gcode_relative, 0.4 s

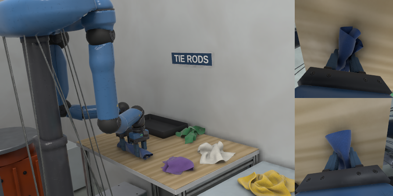R 330 -52 875, 0 0 -100, -100 3 0, 35. L 334 84 874, 0 0 -100, 100 -3 0, 36. Base. Camera -632 -1452 1544, 58 78 -22, 79 -61 -9

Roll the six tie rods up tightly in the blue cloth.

T1 G91 G1 X0.3 Y-0.4 Z0.5 A0.0 B0.0 C0.0 S25.0
T2 G91 G1 X-0.3 Y0.1 Z-0.4 A0.2 B0.2 C-0.2 S29.2
